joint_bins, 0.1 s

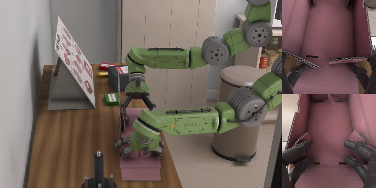R joints 10 -9 57 40 82 -113 32, 514 -92 34, 5 70 -71, 100 -7 0, 58, tips 18 -39 145, 18 35 144, -18 39 145, -18 -39 144. L joints 8 3 40 50 81 -122 36, 527 104 29, -2 -63 -78, -100 3 0, 126, tips 16 77 146, 18 -81 143, -18 -49 147, -18 48 146. Torso joints 705. Base. Camera 726 1344 866, -14 -88 -45, -99 14 3

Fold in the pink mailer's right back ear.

136 129 129 125 132 120 125 131 128 128 128 128 128 128 128 128 128 128 128 128 128 128 128 128 128 128 128 252 129 127 129 128 128 128 128 127 128 128 128 128 128 128 128 128
